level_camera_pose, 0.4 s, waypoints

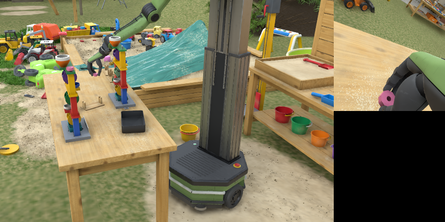R -422 682 2012, 0 100 0, -99 0 13, 23, tips 14 25 124, 21 63 126, 4 63 126, -12 57 122. Base. Camera 776, 1 42 91, 100 -1 0
R394670753500600500401500513023t500500500i500500500m500500500r500500500 B500500500

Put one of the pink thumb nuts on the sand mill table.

R394679753500600500401500514007t501510498i499494498m500496498
